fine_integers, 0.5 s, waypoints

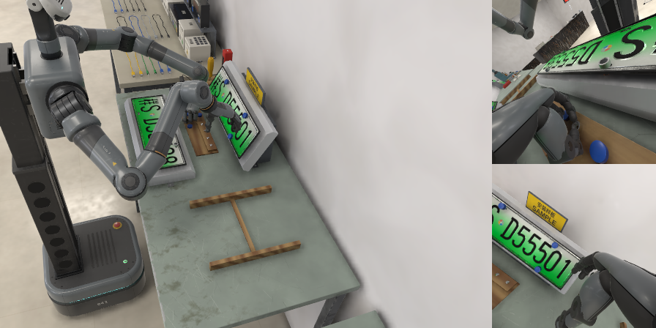R 560 -250 266, 1 9 -100, 100 1 1, 80, tips 17 -2 124, 28 95 125, 6 95 125, -17 95 121. L 550 123 11, -2 -3 -100, 55 84 -4, 5, tips 17 -30 107, 25 -59 109, 6 -43 68, -13 -41 60. Base. Camera 129 -1348 1209, 33 65 -69, 92 -37 9
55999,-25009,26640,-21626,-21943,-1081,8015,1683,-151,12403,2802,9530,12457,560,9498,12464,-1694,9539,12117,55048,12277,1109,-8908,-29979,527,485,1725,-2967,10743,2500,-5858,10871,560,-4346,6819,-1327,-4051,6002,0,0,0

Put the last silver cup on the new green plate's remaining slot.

55986,-25029,26555,-21586,-21897,-1027,8063,1659,-62,12412,2790,9511,12485,560,9509,12464,-1647,9526,12117,55048,12277,4609,-8923,-29992,542,0,1757,-3364,10627,2506,-5501,10718,560,-4345,6564,-1322,-4050,5935,20,0,-4
